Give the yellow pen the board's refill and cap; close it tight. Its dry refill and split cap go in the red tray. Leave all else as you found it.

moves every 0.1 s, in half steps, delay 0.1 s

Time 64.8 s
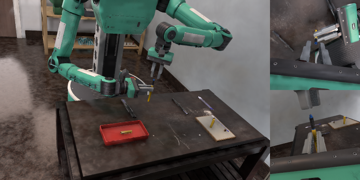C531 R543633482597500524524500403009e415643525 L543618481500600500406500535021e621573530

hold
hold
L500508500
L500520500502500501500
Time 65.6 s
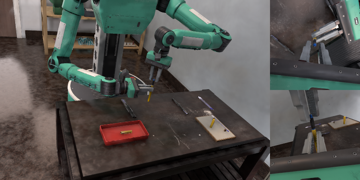C531 R543633482597500524524500403009e415643525 L542624482499600501409499541021e620576531

L499514502
hold
hold
L499498502500500500479
hold
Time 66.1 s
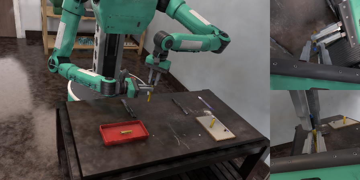C531 R543633482597500524524500403009e415643525 L542628482499600501409499541021e620577532

hold
L499498502
L499498502500492500500
L499498502501458498500
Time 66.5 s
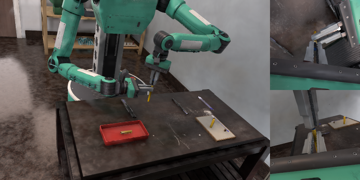C531 R543633482597500524524500403009e415643525 L542628482499600501409499541007e620577532

L499498502501418498500
L499498502500398500500
L499498502500394500500
L499498502502394501500
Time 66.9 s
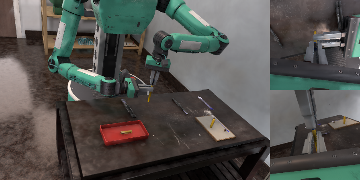C531 R543633482597499524524500403009e415643525 L542628482500600501400500494007e619580532

L500498500502394501500e489532509
L499498502500394500500
L499498502501394498500
L499498502501394498500e498502499
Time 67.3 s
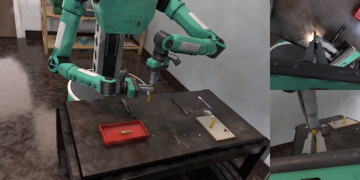C531 R543633482597500524524500403009e415643525 L542628482499600501433500426007e618586534

L499498502502394501500
L500496503500394500500e500504503
L500498503501394498500e501496498
L499498502501396498500
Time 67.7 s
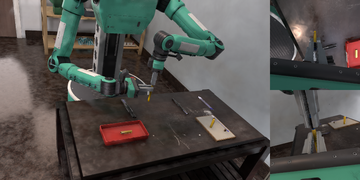C531 R543633483597500524524500403009e415643525 L542628482499600501504501400007e617588534

L499498502503394500500e499506502
L499498502500394500500e503494500
L500498503501394498500
R500498500 L500498503501394498500e501496498
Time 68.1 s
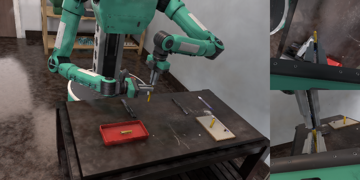C531 R543633482597500524524500403009e415643525 L542628482499600501572501430007e617587534

L499498502503394500500e503494497
L499496502500394500500
L497498503500394500500e499504502
L499498504501396498500e501496498
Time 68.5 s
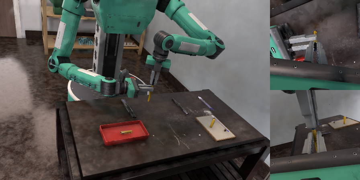C531 R543633482597500524524500403009e415643525 L542627482500600501600500500007e617587534

R500498500500500500500 L497498503503396500500
L497498503503394500500e501496498
L499498502502394501500e501494498
L499496502500394500500
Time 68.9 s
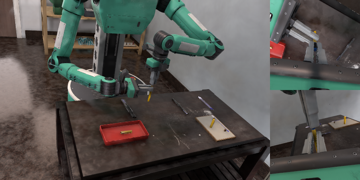C531 R543633483597500524524500403009e415643525 L542627482500600501565500576007e617586534

L499498502501394498500
L497498503503394500500
L499498502502400501510
L499498502500436500509
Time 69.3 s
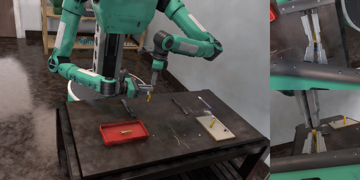C531 R543633482597499524524500403009e415643525 L542627482500600501503499600007e616591535

hold
hold
L502498501500508500500
L502498501500544500500
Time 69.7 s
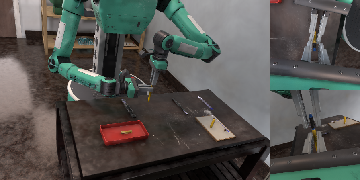C531 R543633482597500524524500403009e415643525 L542627482500600501475499597016e614593536

L499498502500584500500
L499498502499604502500
L499498502499608502500
L500498500499610502500
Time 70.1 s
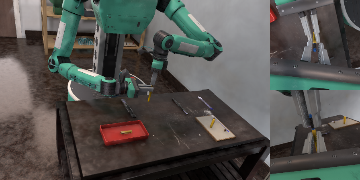C531 R543633482597500524524500403009e415643525 L542627482500600501524499597016e616589534

L500498500499610502500
L500500503499610502500
L500500503499608502500
L499498502499610502500
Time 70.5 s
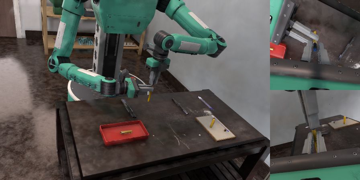C531 R543633482597500524524500403009e415643525 L542627482499600501586500550016e618583533

L500498500497608500500
L500498500497610500500
L500498503499608502500
L499498502499610502500
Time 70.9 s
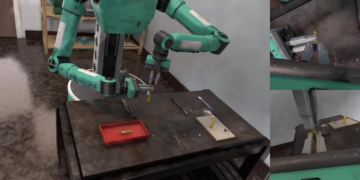C531 R543633482597500524524500403009e415643525 L542627482500600501597500474016e620578532

L500498500499610502500
L500498500500608500500
L500498503500610500500
L499498502499610502500
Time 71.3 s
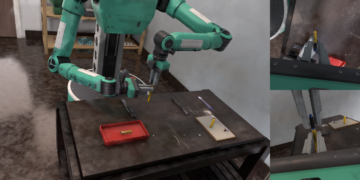C531 R543633482597500524524500403009e415643525 L542627482500600501550501413016e621573531

L500498500499610502500
L499498502499610502500
L499498502499610502500
L500498503499610502500
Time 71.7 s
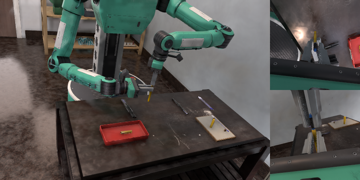C531 R543633482597500524524500403009e415643525 L542627482499600501473501404016e621569530

L502498501499608502500
L500498500499610502500
L499500502500602500500
L499498502498566499500
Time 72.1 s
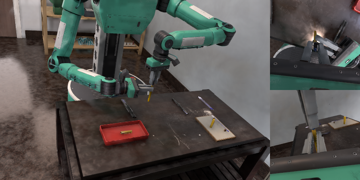C531 R543633482597500524524500403009e415643525 L542627482499600501412500452016e622565529

hold
hold
hold
L500498500500500500484
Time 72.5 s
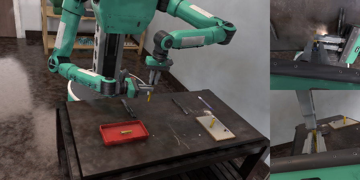C531 R543633482597500524524500403009e415643525 L542627482500600501402500479016e622564529

hold
hold
L500498500499492502500e500496500
L500498500500456500500
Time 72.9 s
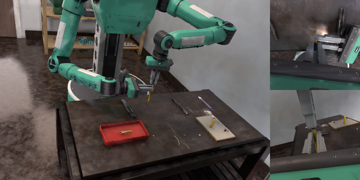C531 R543633482597500524524500403009e415643525 L542627482500600501402500479007e622564529

L500498500500416500500
L500498500500394500500
L500498500500392500500
L500498500501392498500
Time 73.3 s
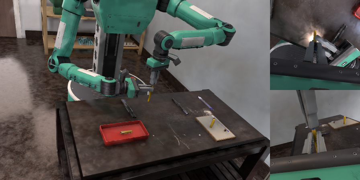C531 R543633482597500524524500403009e415643525 L542627482499600500431500428007e622566529

L499498502501390498500
L499498502500392500500
L500498503500392500500
L502498501503390500500e499514504
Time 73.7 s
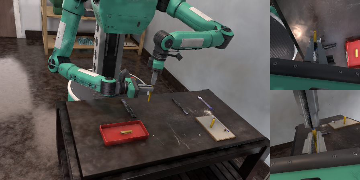C531 R543633483597500524524500403009e415643525 L542627482499600500503500400007e621570530

L500498500503390500500
L499498502501392498500
L499498502501392498500
L499498502501390498500
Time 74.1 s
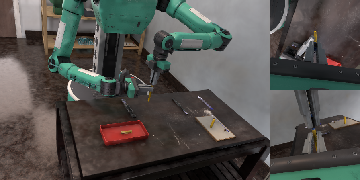C531 R543633483597500524524500403009e415643525 L542627482499600501573501432007e621574531

L500498503501390498500
L500498503500390500500
L500496503502390501500
L499496502503390500500
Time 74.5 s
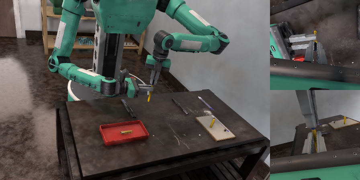C531 R543633483597500524524500403009e415643525 L542627482499600500600501504007e620579532

L499498502503392500500
L497498503503392500500
L497498503503392500500e493522505
L499496502501390498500
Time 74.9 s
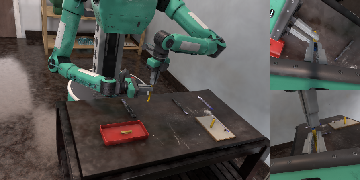C531 R543633483597500524524500403009e415643525 L543627482499600501567500574007e618585534

L499496502500390500500
L499498502502392501500
L496498502502398501510
L497498500502434501509
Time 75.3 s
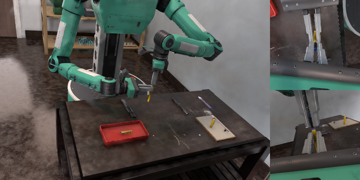C531 R543633482597500524524500403009e415643525 L542627482499600500486499599018e615592535

R502498501 L499498502
L502498501500496500500
L499498502500508500500
L500498500498544499500
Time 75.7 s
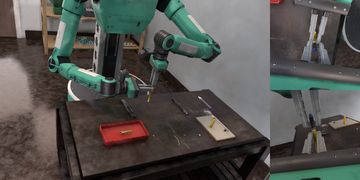C531 R543633482597500524524500403009e415643525 L542627482499600501476499597016e615593536

L500498500498584499500
L500498503500606500500
L499498502499608502500
L499500502499608502500
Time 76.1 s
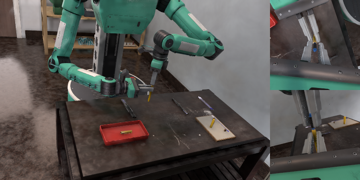C531 R543633482597500524524500403009e415643525 L542627482499600501543500590016e617587534

L500498503497610500500
L502498501497610500500
L500498500499610502500
L500498500499610502500
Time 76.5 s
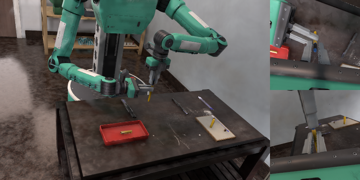C531 R543633482597500524524500403009e415643525 L542627482499600501595500532016e619581533

L499498502499608502500
L500498503497608500500
L500498500497608500500
L500498500497610500500
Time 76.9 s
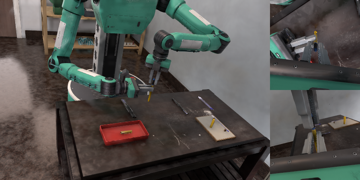C531 R543633482597500524524500403009e415643525 L542627482499600500593501464016e620577532

L499498502500610500500
L500498503500610500500
L499498502499610502500
L500498500499608502500
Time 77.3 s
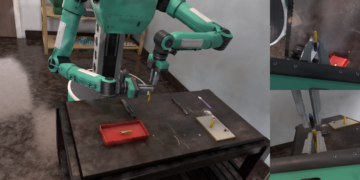C531 R543633482597500524524500403009e415643525 L542627482499600501540501408016e621572531

L500498500497608500500
L499500502497608500500
L499498502499610502500
L500498503500610500500
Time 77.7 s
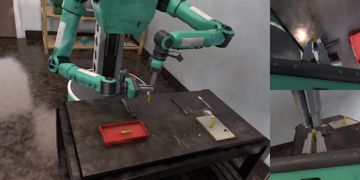C531 R543633482597500524524500403009e415643525 L542627482499600500463500407016e621568530

L500498500500608500500
L499498502499608502500
L499498502499602502500
L502498501497566500500
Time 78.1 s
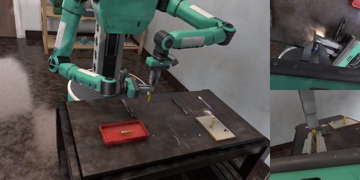C531 R543633482597500524524500403009e415643525 L542627482499600501408499460016e622565529

L500500500498526499500
hold
L499498502
hold
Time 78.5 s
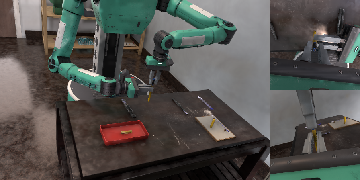C531 R543633482597500524524500403009e415643525 L542627482499600500402499479016e622564529

hold
L502498501500500500484
hold
hold
L500498500500492500500
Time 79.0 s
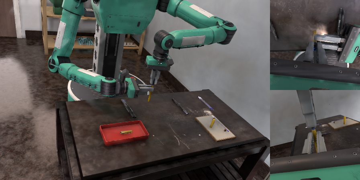C531 R543633482597500524524500403009e415643525 L542627482499600500402499479008e622563529

L499498502500456500500
L499498502501416498500e502506501
L499498502501394498500
L500498500501390498500
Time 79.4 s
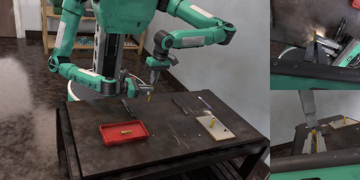C531 R543633482597500524524500403009e415643525 L542627482500600501418500443008e622564529

L500498500500390500500
L502498501500392500500
L500498503500392500500
L499498502501390498500
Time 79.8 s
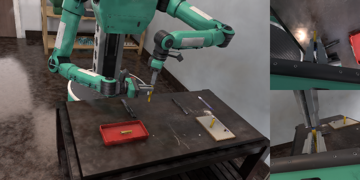C531 R543633482597500524524500403009e415643525 L542627482499600500483500401008e622568530

L499498502503390500500
L499498502500390500500
L500498503500392500500
L500498503501392498500
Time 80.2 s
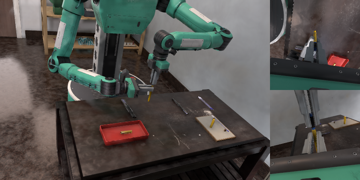C531 R543633483597500524524500403009e415643525 L542627482499600500559500419008e621573531

L500498503503392500500e496514502
L499498502503390500500
L499496502500390500500
L499498502501390498500
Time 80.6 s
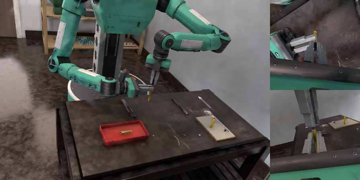C531 R543633483597500524524500403009e415643525 L543627482499600500600501494008e620578532

L499498502503390500500
L499498502502392501500
L497498503500390500500
L497496503501392498500
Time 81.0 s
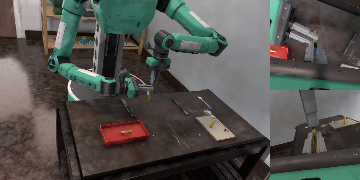C531 R543633482597500524524500403009e415643525 L543627482499600500580500560008e619582533

L497496503503392500500
L499498502502390501500
L499498502500390500500
L499498502500398500510
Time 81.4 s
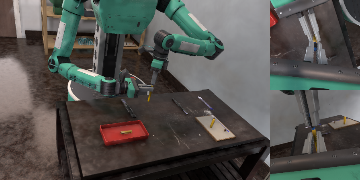C531 R543633482597500524524500403009e415643525 L543627482500600501514500599008e617588534

L499498502502434501508
L499498502502474501500
hold
hold
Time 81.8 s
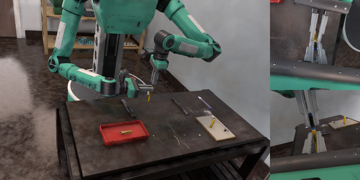C531 R543633482597500524524500403009e415643525 L543627482499600501475499597009e615592535

hold
L499498502500508500500
L499498502500544500500
L499498502497584500500
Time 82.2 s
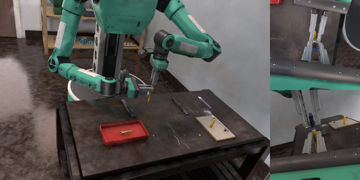C531 R543633482597500524524500403009e415643525 L542627482499600501480499598016e615592535

L502498501497604500500
L502498501497610500500
L500498500500610500500
L499498502500610500500
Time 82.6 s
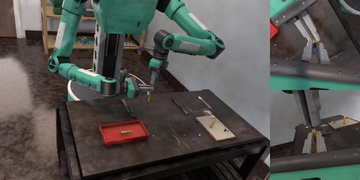C531 R543633482597500524524500403009e415643525 L542627482499600500552500585016e618587534

L500498500499608502500
L500498503499610502500
L502498501497610500500
L499498502497610500500
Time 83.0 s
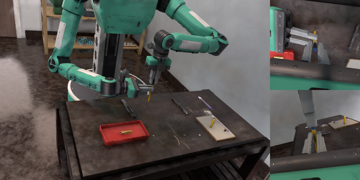C531 R543633482597500524524500403009e415643525 L543627482499600501597500523016e619581533

L499498502499610502500
L499498502500608500500
L500498500500608500500
L500498500499610502500
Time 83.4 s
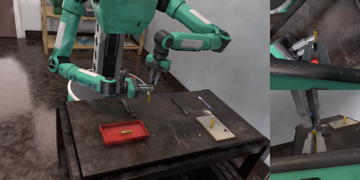C531 R543633482597500524524500403009e415643525 L542626482500600501579501439016e620575531

L500498500499610502500
L500498503497610500500
L499498502497608500500
L499500502499608502500
